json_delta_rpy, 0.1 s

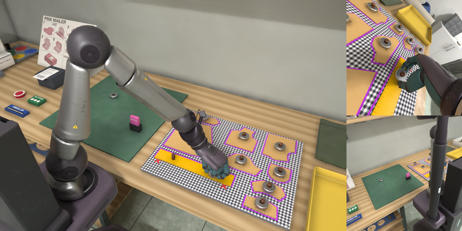R 331 -371 31, 0 0 -100, 2 -100 0, 32, tips 14 22 124, 24 71 125, 6 68 125, -10 43 56, -22 42 51. Base. Camera -257 -520 746, 70 36 -61, 45 -89 -1

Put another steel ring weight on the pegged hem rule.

{"arm": {"grip": 0.18}}
